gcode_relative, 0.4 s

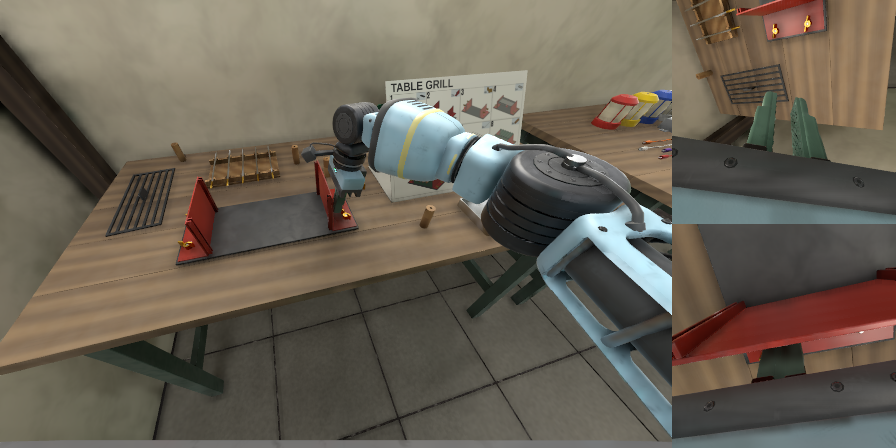R 638 -3 40, -5 18 -98, 96 26 0, 0. L 437 390 315, 46 1 -89, -87 17 -45, 16. Base. Head 0 47. Camera 215 1 425, 69 0 -73, 0 -100 0

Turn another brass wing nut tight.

T1 G91 G1 X10.1 Y-34.3 Z-0.1
